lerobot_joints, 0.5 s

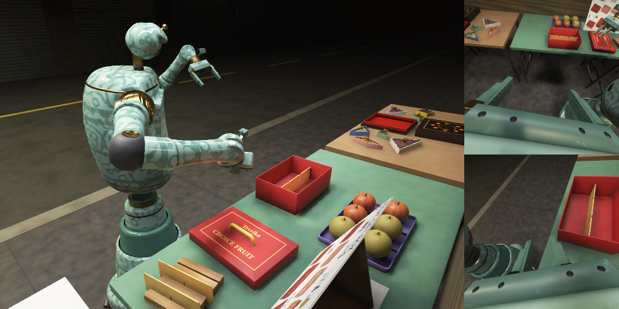R joints 20 91 -28 121 -68 49 -72, 402 -288 161, 29 70 -65, 92 -38 0, 34. L joints 0 68 49 124 -102 107 -61, 366 363 348, 51 -58 -63, -82 -56 -13, 110. Torso joints 349. Base. Camera 222 -1210 637, 15 90 -41, 99 -17 -1
{"right_j1.pos": 20.0, "right_j2.pos": 90.7, "right_j3.pos": -28.4, "right_j4.pos": 120.7, "right_j5.pos": -67.9, "right_j6.pos": 49.0, "right_j7.pos": -72.2, "right_grip.pos": 31, "left_j1.pos": -0.5, "left_j2.pos": 68.1, "left_j3.pos": 49.0, "left_j4.pos": 123.9, "left_j5.pos": -101.8, "left_j6.pos": 106.9, "left_j7.pos": -61.0, "left_grip.pos": 100, "t1.pos": 349.1, "forward.pos": 0.0, "left.pos": 0.0, "turn_left.pos": 0.0}

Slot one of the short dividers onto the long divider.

{"right_j1.pos": 32.8, "right_j2.pos": 111.5, "right_j3.pos": -56.8, "right_j4.pos": 124.7, "right_j5.pos": -32.9, "right_j6.pos": 24.6, "right_j7.pos": -85.1, "right_grip.pos": 31, "left_j1.pos": -0.5, "left_j2.pos": 68.2, "left_j3.pos": 49.0, "left_j4.pos": 123.9, "left_j5.pos": -101.8, "left_j6.pos": 106.9, "left_j7.pos": -61.1, "left_grip.pos": 100, "t1.pos": 349.1, "forward.pos": -0.1, "left.pos": 0.0, "turn_left.pos": 0.0}
